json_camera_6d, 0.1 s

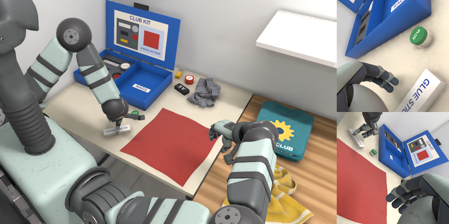R 148 94 842, -8 60 80, -50 -72 49, 36, tips 12 15 104, 18 64 105, 3 64 105, -10 64 102. L -204 51 1101, -15 74 66, 27 67 -69, 53, tips 13 -6 104, 20 -72 106, 5 -70 106, -8 -34 55. Base. Camera 853, -1 -71 -70
{"right": {"position": [0.148, 0.094, 0.842], "rotation": [-0.865, 0.360, -0.350, -0.496, -0.718, 0.488], "gripper": 0.036, "thumb": [0.012, 0.015, 0.104], "index": [0.018, 0.064, 0.105], "middle": [0.003, 0.064, 0.105], "ring": [-0.010, 0.064, 0.102]}, "left": {"position": [-0.204, 0.051, 1.101], "rotation": [0.952, -0.070, 0.299, 0.266, 0.672, -0.691], "gripper": 0.053, "thumb": [0.013, -0.006, 0.104], "index": [0.020, -0.072, 0.106], "middle": [0.005, -0.070, 0.106], "ring": [-0.008, -0.034, 0.055]}, "base": [0.000, 0.000, 0.000]}

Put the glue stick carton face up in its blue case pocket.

{"right": {"position": [0.148, 0.094, 0.842], "rotation": [-0.865, 0.360, -0.349, -0.496, -0.717, 0.489], "gripper": 0.036, "thumb": [0.012, 0.015, 0.104], "index": [0.018, 0.063, 0.105], "middle": [0.003, 0.064, 0.105], "ring": [-0.010, 0.064, 0.102]}, "left": {"position": [-0.205, 0.066, 1.116], "rotation": [0.952, -0.071, 0.297, 0.266, 0.672, -0.691], "gripper": 0.046, "thumb": [0.013, -0.011, 0.104], "index": [0.020, -0.069, 0.106], "middle": [0.005, -0.068, 0.106], "ring": [-0.008, -0.034, 0.055]}, "base": [0.000, 0.000, 0.000]}
